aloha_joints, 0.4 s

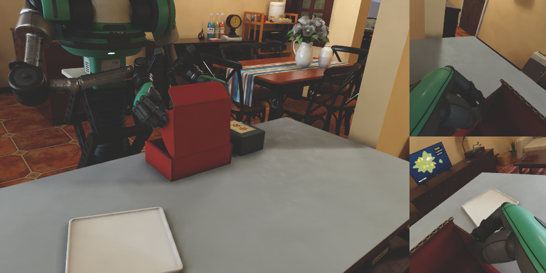R joints 44 27 -73 116 -16 -103 150, 493 -49 184, 76 29 -59, 38 -92 3, 0, tips 18 40 124, 22 54 127, 4 52 124, -12 48 121, -27 49 109. L joints 2 21 -26 128 -29 -77 115, 495 169 188, 74 -31 -59, -40 -92 -3, 0, tips 17 -40 124, 21 -55 126, 4 -51 124, -12 -48 120, -28 -49 110. Torso joints 341. Base. Camera 1246 -536 503, -70 60 -38, 63 78 6
[0.042, 0.361, -0.449, 2.226, -0.509, -1.339, 2.009, 0.00, 0.017, -0.040, 0.124, 0.021, -0.055, 0.126, 0.004, -0.051, 0.124, -0.012, -0.048, 0.120, -0.028, -0.049, 0.110, 0.771, 0.472, -1.277, 2.021, -0.286, -1.797, 2.624, 0.00, 0.018, 0.040, 0.124, 0.022, 0.054, 0.127, 0.004, 0.052, 0.124, -0.012, 0.048, 0.121, -0.027, 0.049, 0.109, 0.341, 0.000, 0.000, 0.000]

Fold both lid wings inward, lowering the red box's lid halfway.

[-0.231, 0.451, -0.514, 2.198, -0.929, -1.051, 2.451, 0.00, 0.016, -0.061, 0.115, 0.020, -0.039, 0.120, 0.005, -0.048, 0.122, -0.012, -0.048, 0.120, -0.028, -0.049, 0.110, 0.487, 0.469, -1.333, 1.969, -0.784, -1.688, 2.773, 0.00, 0.015, 0.063, 0.114, 0.019, 0.035, 0.119, 0.004, 0.048, 0.123, -0.012, 0.046, 0.120, -0.027, 0.049, 0.109, 0.341, 0.000, 0.000, 0.000]
